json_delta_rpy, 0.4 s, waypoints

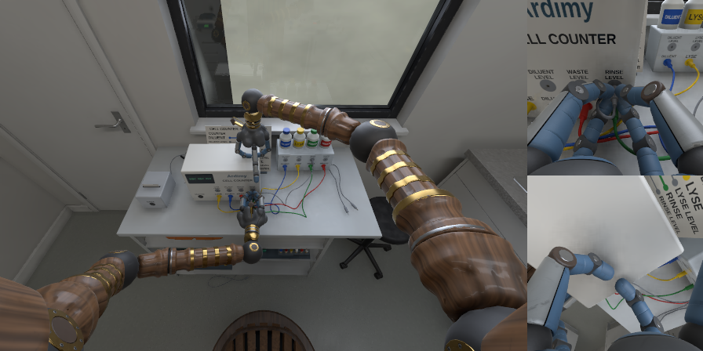R 790 49 1061, 1 4 -100, 12 -99 -3, 11, tips 0 -16 162, 146 0 157, -1 15 161, -146 0 157. L 673 52 921, 99 2 -14, 12 -71 70, 6, tips 0 13 178, 14 -1 178, 0 -12 178, -11 0 179. Base. Head 0 50. Camera 112 1 1746, 64 0 -77, 0 -100 0

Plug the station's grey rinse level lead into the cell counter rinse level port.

{"right": {"position": {"x": -0.6, "y": 0.7, "z": -19.8}, "rotation": {"roll": 0.1, "pitch": 0.1, "yaw": 0.0}, "grip": 0.09, "thumb": {"thumb_x": 0.0, "thumb_y": -1.2, "thumb_z": 2.4}, "index": {"index_x": -0.4, "index_y": 0.0, "index_z": 0.6}, "middle": {"middle_x": 2.2, "middle_y": 4.6, "middle_z": 5.3}, "ring": {"ring_x": -0.2, "ring_y": 0.0, "ring_z": 0.3}}, "left": {"position": {"x": 6.6, "y": 0.5, "z": 0.2}, "rotation": {"roll": 0.0, "pitch": 0.0, "yaw": 0.1}, "grip": 0.00, "thumb": {"thumb_x": 0.0, "thumb_y": -22.7, "thumb_z": -14.9}, "index": {"index_x": -31.8, "index_y": 1.1, "index_z": -22.8}, "middle": {"middle_x": 0.0, "middle_y": 32.8, "middle_z": -23.9}, "ring": {"ring_x": 33.7, "ring_y": 0.0, "ring_z": -24.7}}, "base": {"forward": 0.1, "left": 0.1, "turn_left": 0.0}}
